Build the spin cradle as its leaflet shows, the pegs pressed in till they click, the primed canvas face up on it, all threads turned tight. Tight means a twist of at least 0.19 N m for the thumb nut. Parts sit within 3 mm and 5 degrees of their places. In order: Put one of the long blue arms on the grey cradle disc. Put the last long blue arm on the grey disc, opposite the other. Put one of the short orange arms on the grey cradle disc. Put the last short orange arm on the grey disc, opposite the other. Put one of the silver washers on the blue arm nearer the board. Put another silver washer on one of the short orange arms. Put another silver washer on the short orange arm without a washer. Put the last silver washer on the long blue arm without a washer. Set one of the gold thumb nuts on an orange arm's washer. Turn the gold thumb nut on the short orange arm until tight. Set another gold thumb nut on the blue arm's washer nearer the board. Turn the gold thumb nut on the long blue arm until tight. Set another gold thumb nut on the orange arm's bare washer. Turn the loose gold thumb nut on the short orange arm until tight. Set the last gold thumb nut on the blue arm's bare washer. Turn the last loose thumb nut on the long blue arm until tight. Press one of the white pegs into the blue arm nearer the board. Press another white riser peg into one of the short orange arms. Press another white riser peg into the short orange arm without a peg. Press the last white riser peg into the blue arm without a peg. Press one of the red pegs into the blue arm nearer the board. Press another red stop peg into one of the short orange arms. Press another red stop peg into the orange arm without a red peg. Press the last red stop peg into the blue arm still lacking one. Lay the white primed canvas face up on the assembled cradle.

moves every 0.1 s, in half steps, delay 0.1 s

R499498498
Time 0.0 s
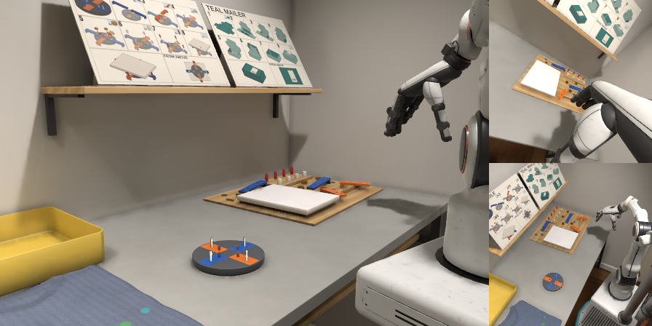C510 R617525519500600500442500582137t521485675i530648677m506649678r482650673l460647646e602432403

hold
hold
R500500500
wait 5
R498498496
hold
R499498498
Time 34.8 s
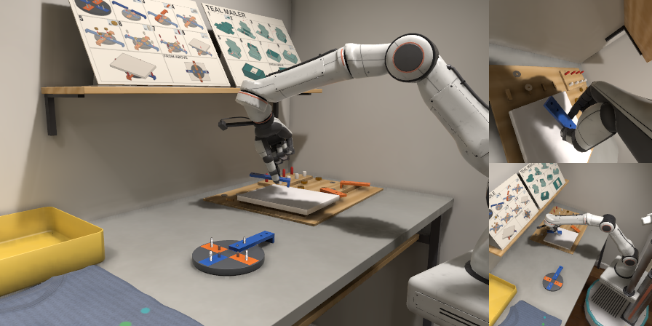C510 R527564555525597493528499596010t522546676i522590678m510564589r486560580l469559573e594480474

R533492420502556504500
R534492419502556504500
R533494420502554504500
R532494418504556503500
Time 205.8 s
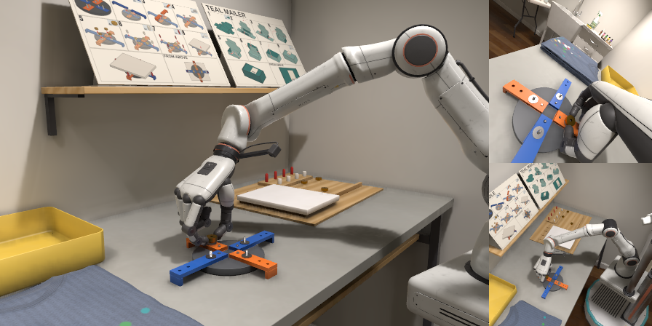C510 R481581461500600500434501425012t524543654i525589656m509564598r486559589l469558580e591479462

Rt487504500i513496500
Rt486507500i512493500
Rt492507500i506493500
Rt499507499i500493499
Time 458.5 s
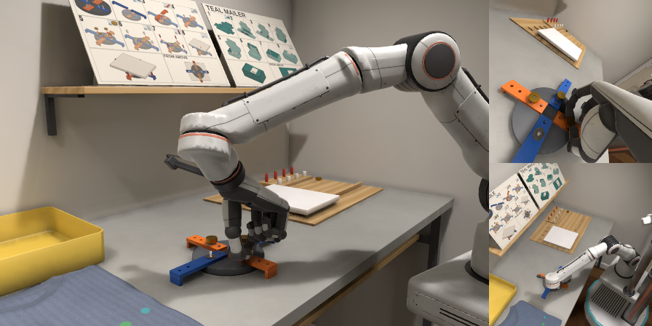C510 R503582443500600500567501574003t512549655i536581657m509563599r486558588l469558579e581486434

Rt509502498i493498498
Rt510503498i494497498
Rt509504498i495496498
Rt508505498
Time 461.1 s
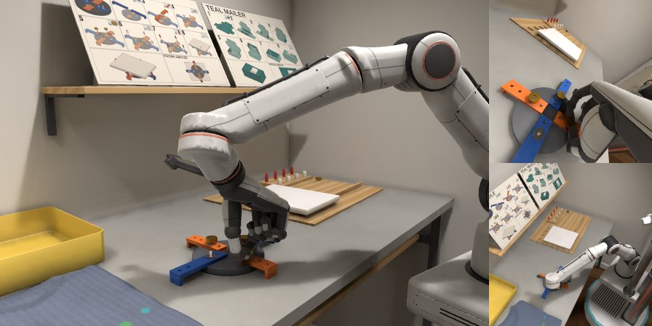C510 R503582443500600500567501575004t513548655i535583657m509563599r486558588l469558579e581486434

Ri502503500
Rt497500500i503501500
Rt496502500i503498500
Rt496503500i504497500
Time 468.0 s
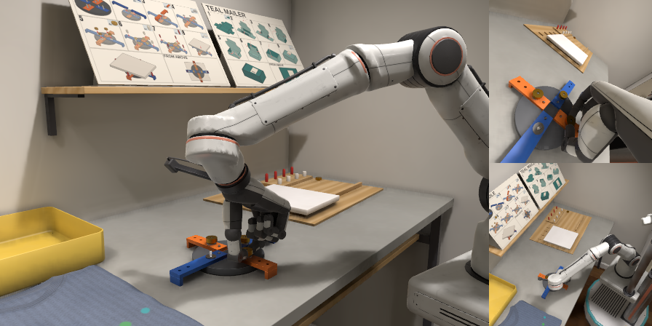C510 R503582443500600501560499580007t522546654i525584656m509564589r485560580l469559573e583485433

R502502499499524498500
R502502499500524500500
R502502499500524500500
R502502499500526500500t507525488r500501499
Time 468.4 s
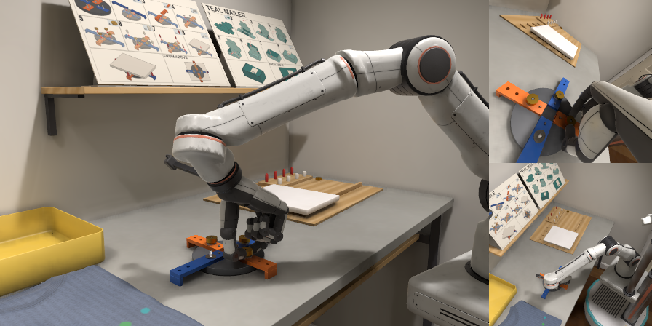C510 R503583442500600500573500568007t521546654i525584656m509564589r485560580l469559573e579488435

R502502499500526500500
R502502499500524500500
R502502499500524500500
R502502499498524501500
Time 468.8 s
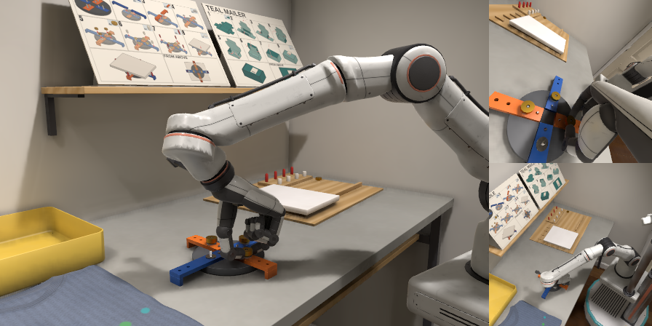C510 R503583442500600501585500553007t521546654i525584656m509564589r486561579l469559573e576492436

R502502499497524499500
R502500499499526498500
R502502499500526500500
R502502499500524500500
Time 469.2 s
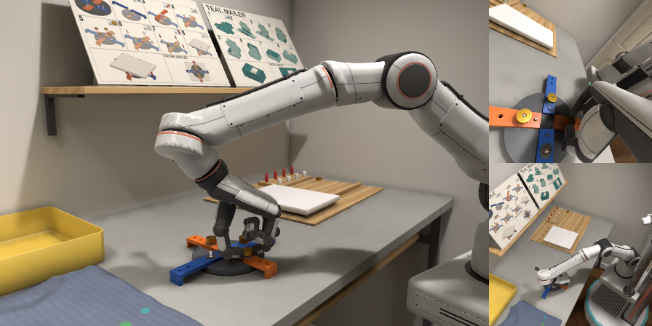C510 R502583442500600500593499537007t522546654i525584656m509564589r486561579l469559573e573495438

R502500499500516500500t508525488i505477488
hold
R503502501498502501500
hold
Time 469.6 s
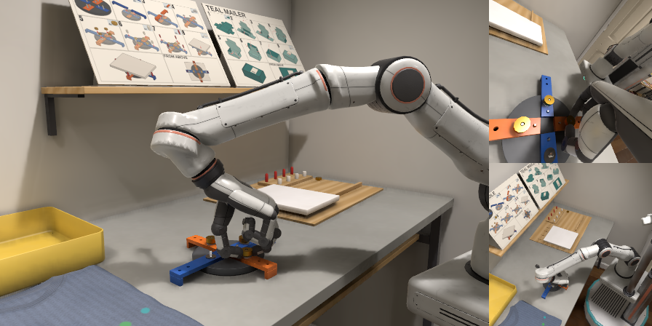C510 R502583442500600501597499526007t523546654i525584656m509564589r486561579l469559573e572496439

hold
R503502501500510500500
R500502500500520500500
R500502500500526500500
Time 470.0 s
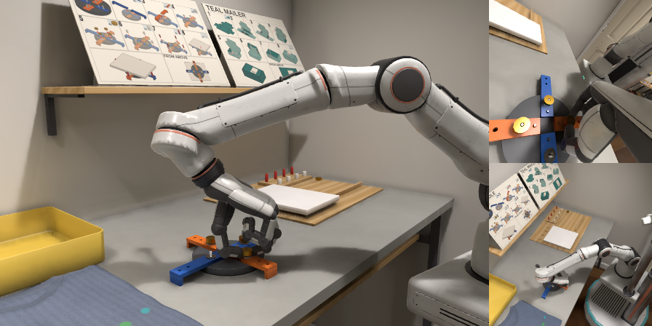C510 R502583442500600500597500523007t523546654i525584656m509564589r486561579l469559573e572496439

R501500502500526500500
R501500502500524500500
R501502502499524503500
R501502502499526503500
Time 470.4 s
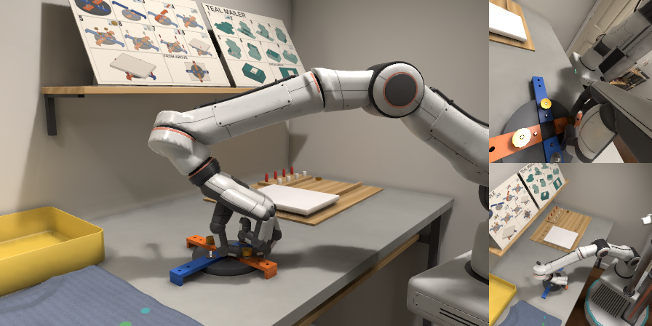C510 R502583442500600501600499503007t522546654i525584656m509564589r486561579l469559573e570498442

R501500502500526500500
R500500500500524500500
R500502500498524501500
R502500499498520501500
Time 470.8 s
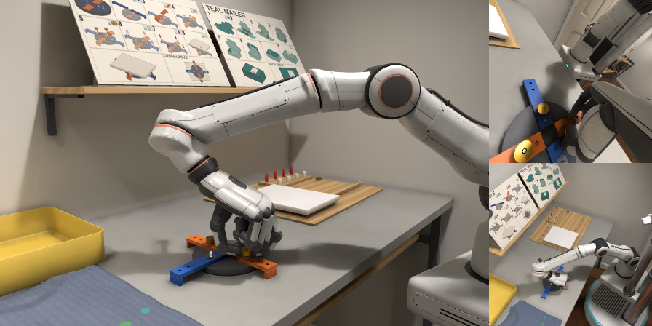C510 R502583442500600501599500487007t521546654i525584656m509564589r486561579l469559573e569499444

R502498499500494500500
hold
Rt511525487
hold
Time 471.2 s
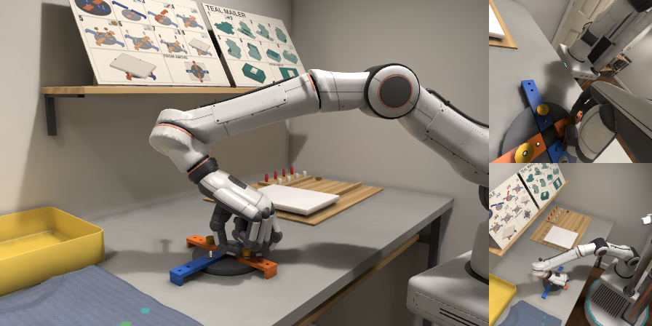C510 R502583442501600501599500486007t521546654i525584656m509564589r486561579l469559573e569499444

hold
R503498501500486500500
R503498501500472500500t508519491i503483492
R503500501501482502500t502507498i501494498
Rt498500500i500499500
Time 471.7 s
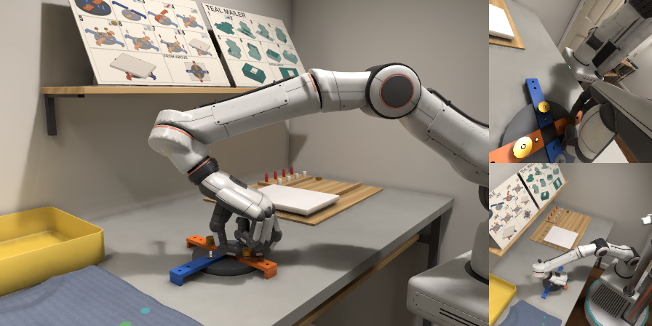C510 R502583442501600500600499497007t523546654i525584656m509564589r486561579l469559573e570499443

R503500501500500500500t498499500i500501500
R502500499t500499499i500501499
R502500499t500498499i500502499
Rt500495500i499507500m500499502r500499502l500499502
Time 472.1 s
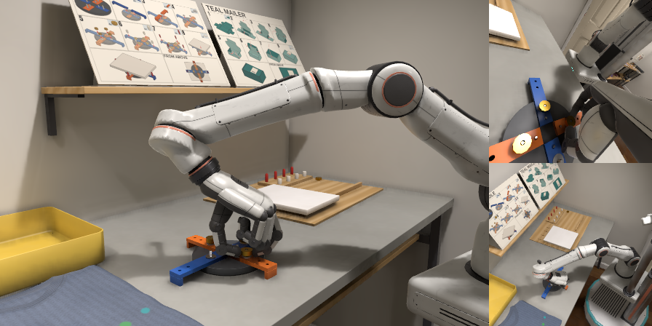C510 R502582442500600501600500500011t521543654i525586656m509564589r486561579l469559573e570498442

Rt502493501i499509500m500499508r500496504l500500504
Rt502496501i499506500m500499508r500498508l501497507
Rt503500500i500502500m500500509r500499506l501499504
Rt501502500m500499508r500500504l501497505
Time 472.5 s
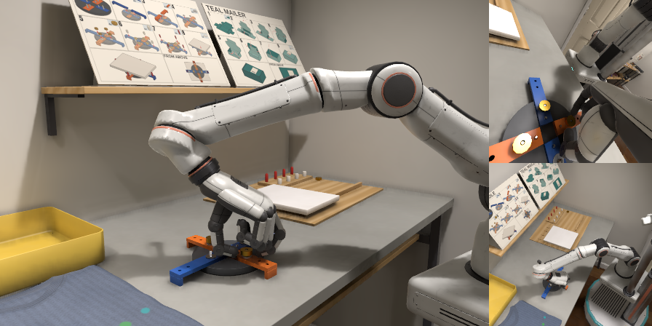C510 R502583442500600501600500500020t523537654i524595656m509563597r486558586l469557578e570498442

R503492501t501502500i500499500m500499507r500500503l501498504
R502482499r500500503l501498504
R502470499r500500503l501500503
R502466499r500500503
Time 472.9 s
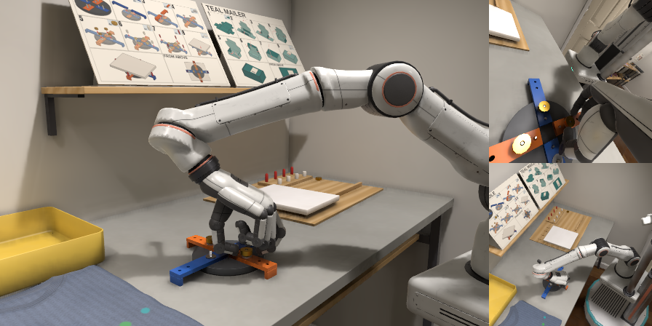C510 R502581442500600501600500500017t524539654i524594656m509562605r486557590l470555583e570498442

R503476501r500500503
hold
hold
hold
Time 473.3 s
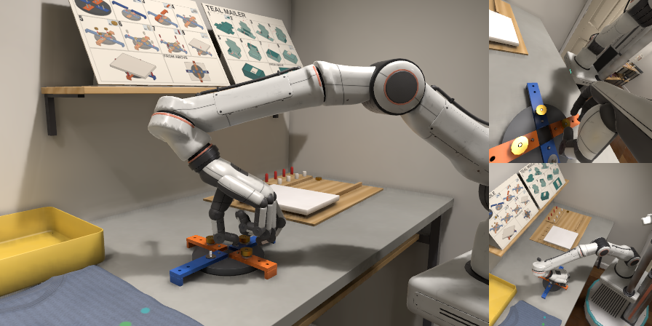C510 R502576442500600501600500500017t524540654i524594656m509562605r486557594l470555585e571497443

R503484501
R505468506
R515458531500496500500
R525460561500492500500
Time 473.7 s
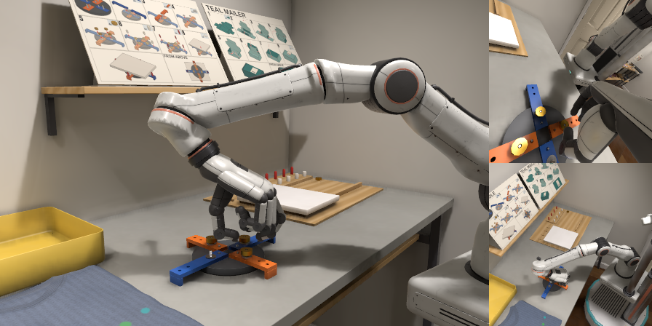C510 R503572443500600501600500500017t524540654i524594656m509562605r486557594l470555585e573495444

R536468589500488500500
R545478607500484500500
R548484614501484497500
R548484619501484497500
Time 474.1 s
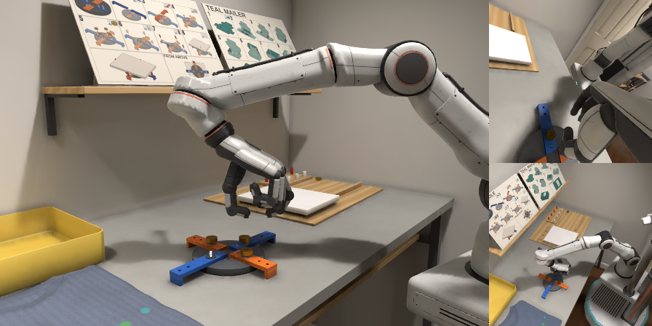C510 R510566464499600500599501510017t524540654i524594656m509562605r486557594l470555585e582485451

R548484619502484499500
R548482619504482498500
R548484619504482498500
R548486619502484499500
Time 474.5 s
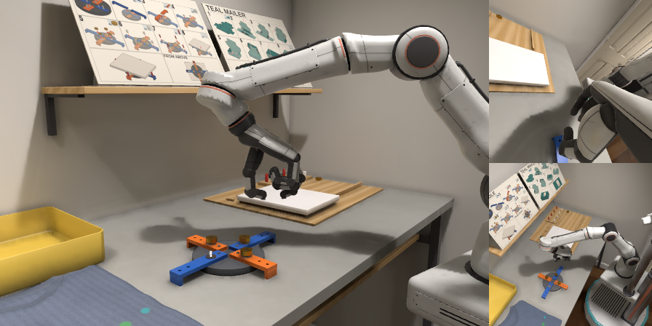C510 R519563486499600500598501521017t524540654i524594656m509562605r486557594l470555585e588480456

R549486616502484499500
R547488617504484498500
R548490619504484498500
R548494619502482499500
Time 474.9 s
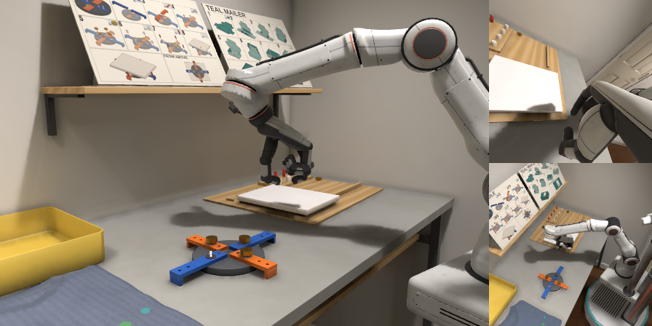C510 R531560515500600500594500535017t524540654i524594656m509562605r486557594l470555585e597475464

R548496619502482499500
R549498621502484499500
R546500620504484500500
R547502622504482500500
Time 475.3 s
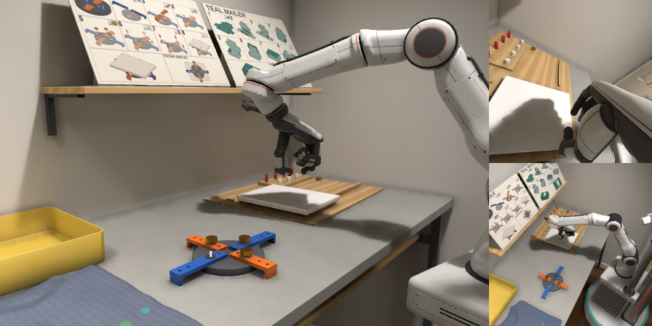C510 R541559542500600499589500547017t524540654i524594656m509562605r486557594l470555585e602475471

R548506619503482501500
R548508619503484501500
R547510617503484501500
R547512617504484500500
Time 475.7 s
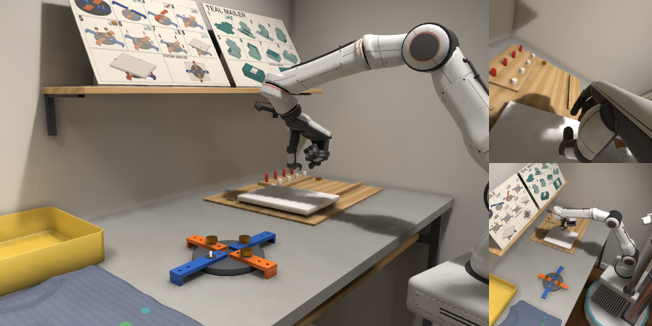C510 R550560564500600499583501556017t524540654i524594656m509562605r486557594l470555585e604476478

R547516617504484500500
R545518618503482501500
R545518618504482503500
R545518618505484502500
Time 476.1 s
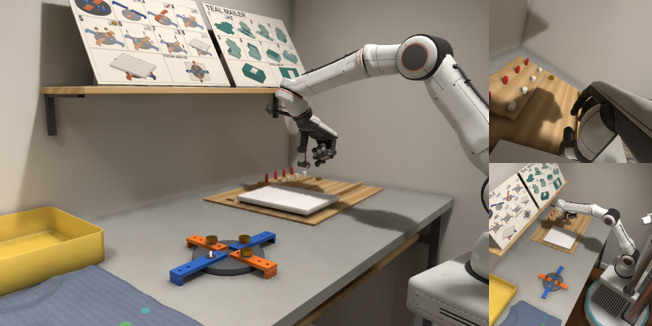C510 R560564590501600499575500567017t524540654i524594656m509562605r486557594l470555585e605481489

R546518620504484500500
R545520616503484501500
R545520618504484503500
R545522616504484503500
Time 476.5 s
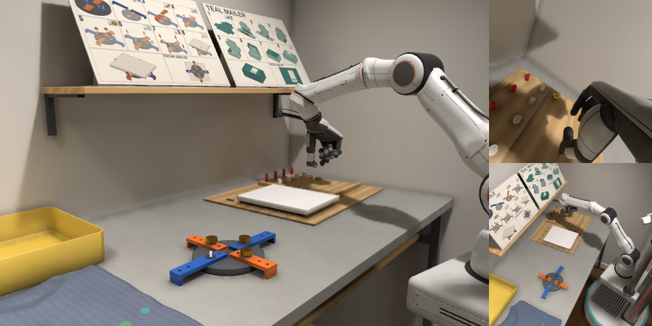C510 R570568616501600499566501575017t524540654i524594656m509562605r486557594l470555585e607490502

R537534595504486503500
R526546568505490502500
R513546536
R503536512
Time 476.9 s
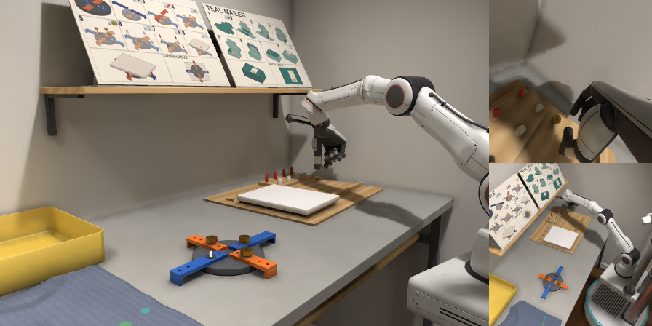C510 R578575636500600499558501582017t524540654i524594656m509562605r486557594l470555585e609503514

R501518502
R500506500
hold
hold
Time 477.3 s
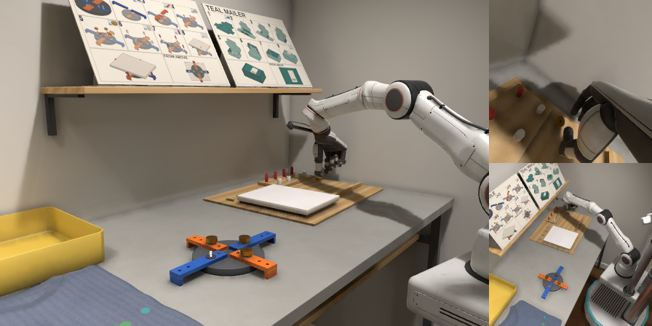C510 R579580638500600500558500582017t524540654i524594656m509562605r486557594l470555585e609504515

hold
R501498497
hold
hold
hold
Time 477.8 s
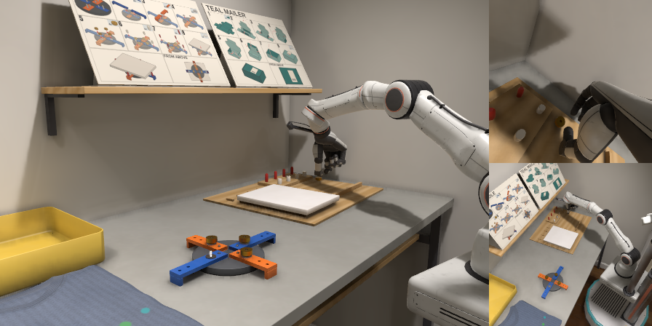C510 R579580638500600501558500582017t524540654i524594656m509562605r486557594l470555585e609504515

hold
hold
hold
R500498496
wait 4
R498502501
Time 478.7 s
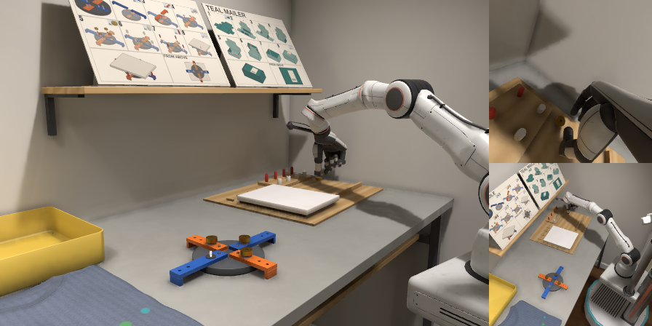C510 R579580638500600501558500582017t524540654i524594656m509562605r486557594l470555585e609504515

R495504503500498500500
R493506503
R495506503
R494508501
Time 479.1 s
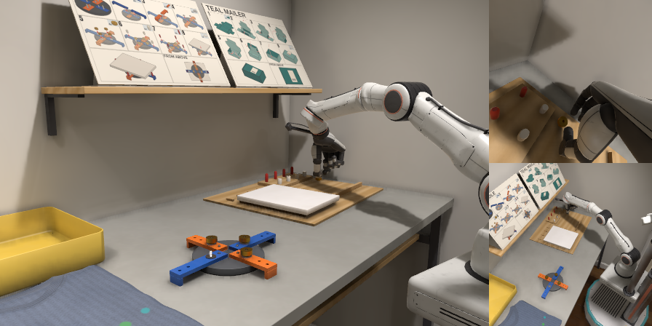C510 R577582639500600500557500582017t524540654i524594656m509562605r486557594l470555585e608506516

R494506501500500500500
R496506502
R496508502
R496510502
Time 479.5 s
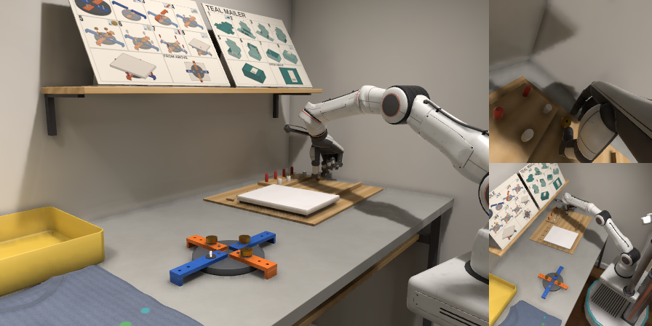C510 R576584640500600500557500582017t524540654i524594656m509562605r486557594l470555585e607507517

R496508502
R496506502500500500500
R498506501
R499510498
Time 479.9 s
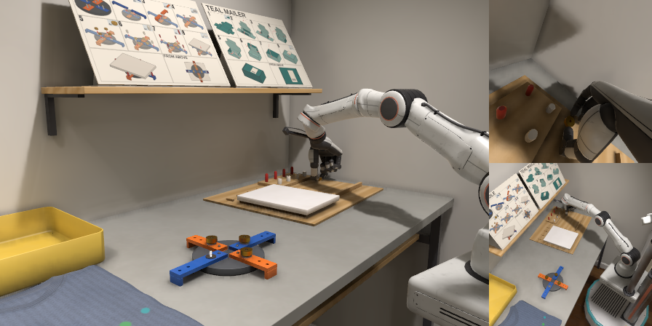C510 R575586640500600500557500582017t524540654i524594656m509562605r486557594l470555585e606510518

R501510497
R501498497
R501496497
Ri500501501
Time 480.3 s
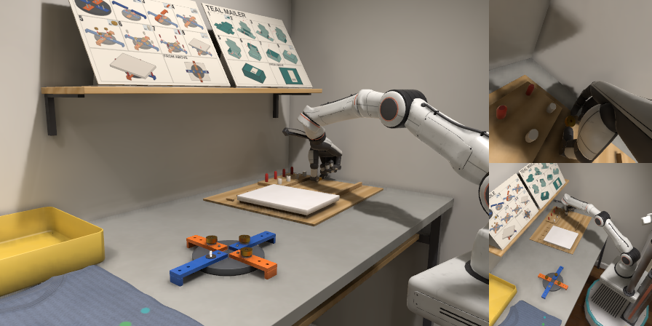C510 R575586640500600500557500582017t524540654i524594656m509562605r486557594l470555585e606510518

Ri500500501
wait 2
Rt500503500i500496500
Rt500504500i500495500
Rt500504500i500495500
Ri500495500
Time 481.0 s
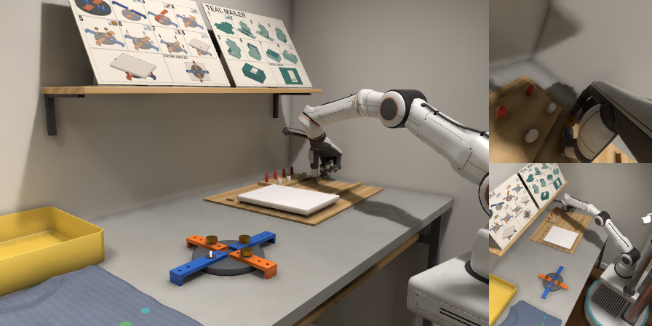C510 R575586640500600500557500582012t524543654i525590657m509562605r486557594l470555585e606510518

Rt500502500i500495500
Rt500498500i500499500
Rt501502498i501497498m500500498r500500498l500500498
Rt501506497i501494496m500499495r500500496l500500496
R501500497t501508497i501493496r500500496l501500496
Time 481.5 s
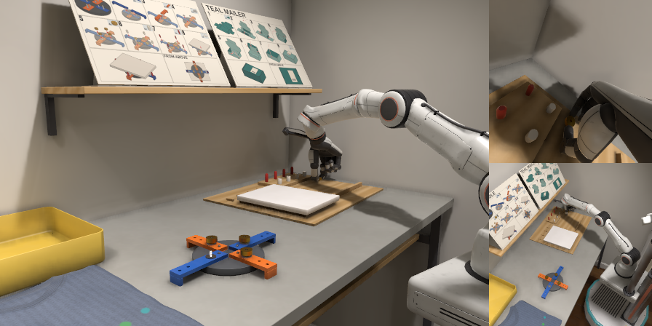C510 R575586640500600500557500582011t524543654i525588656m509562605r486557593l470555584e606510518

Rt501508498i501492498m500500495r500500496l501501496
R502498499t500504499i501495499m500500495r500500496l501501496
R502500499t500502500i500497500m500500496r500501496
Rm500500496r500501496l500501497
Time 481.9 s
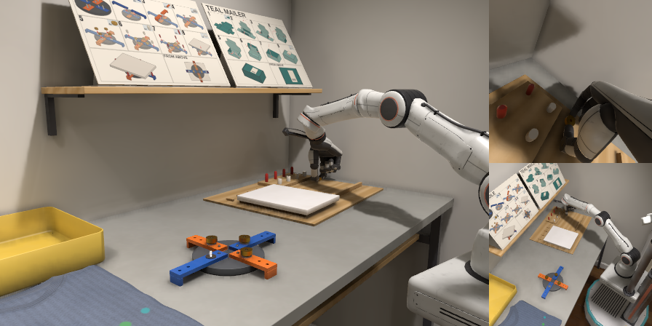C510 R575586640500600500557500582008t525544654i525586656m509561597r486557587l470556578e606510518

Rt500504499m500500496r500501496l500501497
Rt500505498i501496498m500500496r499501496l500501497
Rt500506498i501495498m500501497r499501497l500501497
Rt500507498i501494498m500502498r499502498l500501498
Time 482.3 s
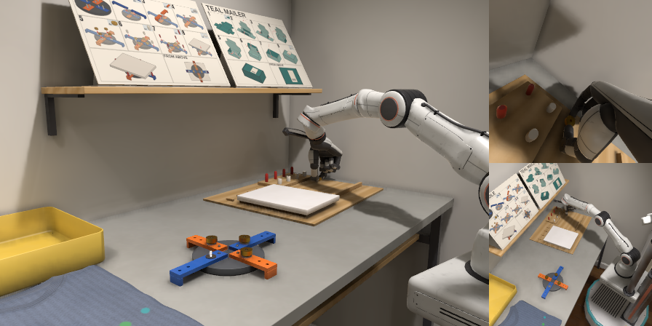C510 R575586640500600500557500582009t525544654i525586656m509561592r486558582l470558574e607510518

R501502497t501508498i501493498m500502498r500502498l500501499
Rt501508497i501493497l500501499
R501498497m500501499r500502499
R501484497
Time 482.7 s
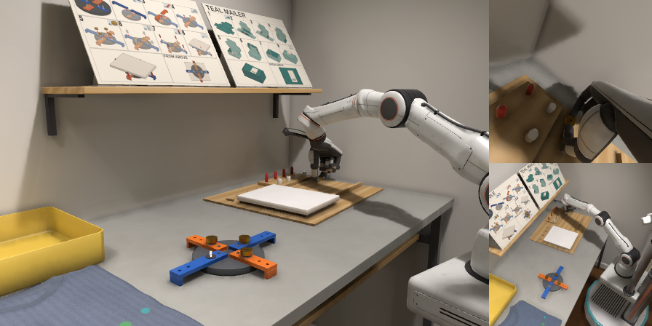C510 R575586640500600500557500582009t525545654i525586656m509564589r486560580l469559572e607510518

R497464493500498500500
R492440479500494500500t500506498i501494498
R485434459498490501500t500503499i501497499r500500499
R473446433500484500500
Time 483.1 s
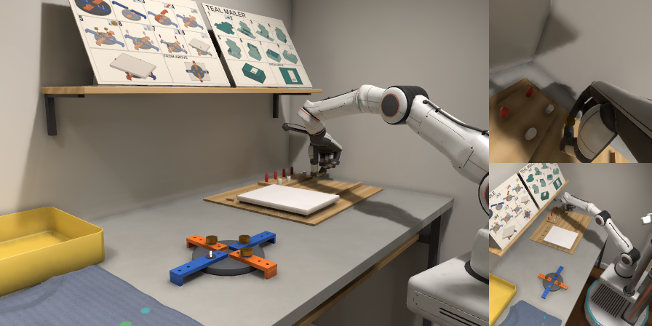C510 R574578637500600500554500584009t525545654i525586656m509564589r486562580l469559572e607502513

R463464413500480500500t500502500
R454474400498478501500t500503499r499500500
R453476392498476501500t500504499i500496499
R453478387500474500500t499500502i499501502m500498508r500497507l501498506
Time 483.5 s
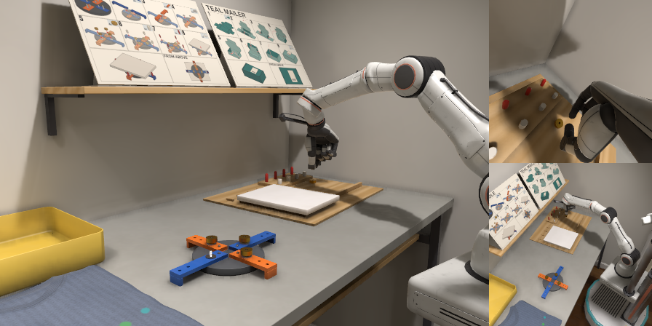C510 R566571621500600500542500591006t525547653i526583655m509564589r486561579l469559572e609488501

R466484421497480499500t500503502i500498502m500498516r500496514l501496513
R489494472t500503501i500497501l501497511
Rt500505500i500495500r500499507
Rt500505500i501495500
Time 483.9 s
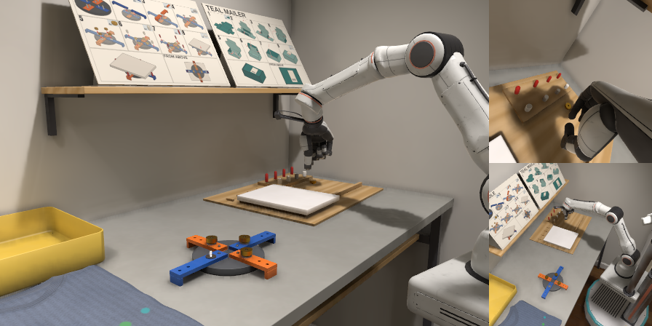C510 R559568605501600500530500595000t525551655i526580657m509562604r486557593l469555584e611479490

Rt500504500i501495500
R502498499500500500500t500497500i499505500
Rt500490500i498512500
Rt500485501i498517500
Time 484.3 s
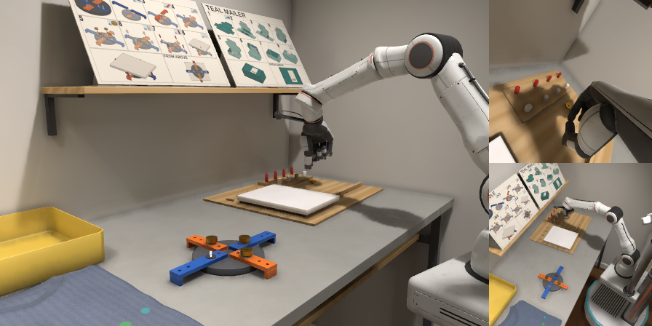C510 R559568605501600499530500595000t525552655i526580657m509562605r486557594l469556585e611479490

hold
Rt499494500
hold
Rt500500499
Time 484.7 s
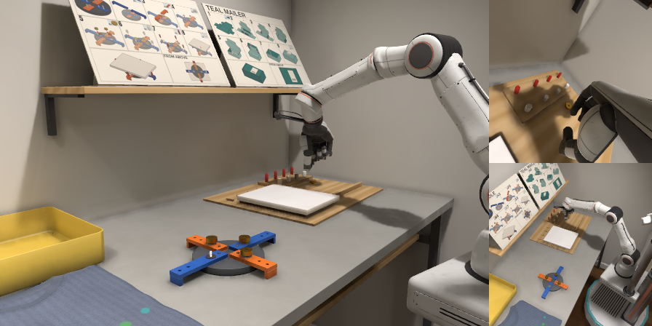C510 R559568605501600499530500595018t524539655i524594657m509562605r486557594l469556585e611479490

hold
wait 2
R506498508
R515496522500498500500
R525498539
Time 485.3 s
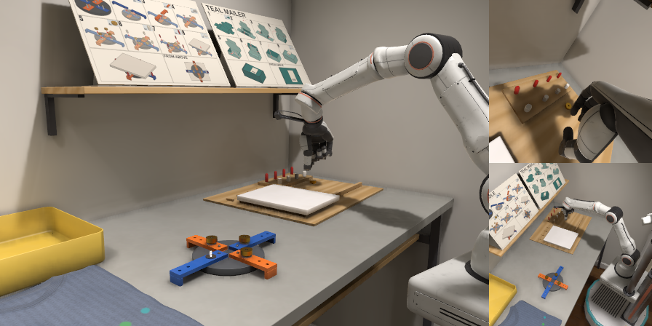C510 R560568606501600499530500595018t524539654i524594657m509562605r486557594l469556585e612479491

R532500553501496502500
R540514565501496502500
R543526571503496501500
R534542552503496501500
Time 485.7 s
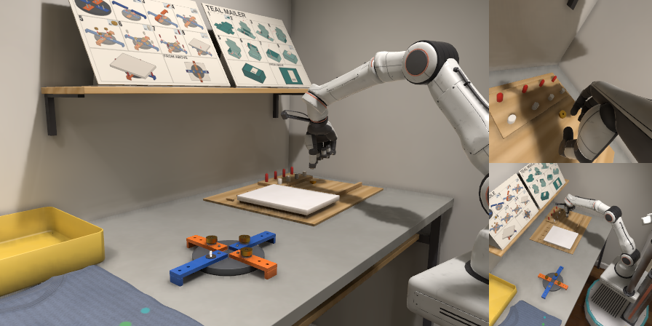C510 R567570619500600499527501596018t524539654i524594657m509562605r486557594l469556585e613485500

R521550530
R509542514
R502530504
R501514497
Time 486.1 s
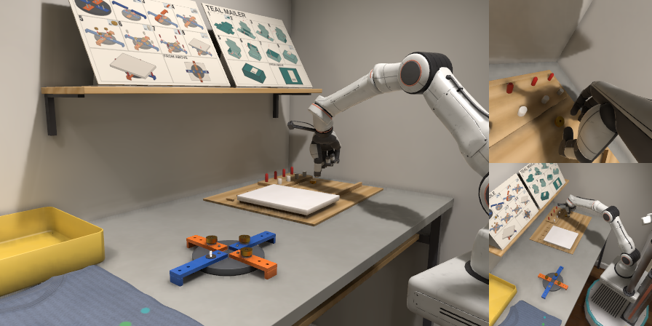C510 R571580626500600500525500597018t524539654i524594657m509562605r486557594l469556585e613488504

R501502497
hold
hold
hold
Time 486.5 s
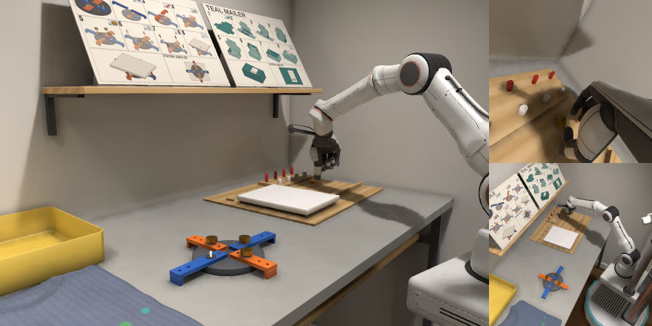C510 R571581626500600500526500597018t524539654i524594657m509562605r486557594l469556585e613488503

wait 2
R499500498
R496504500
R494506501
R494506501
R494506501
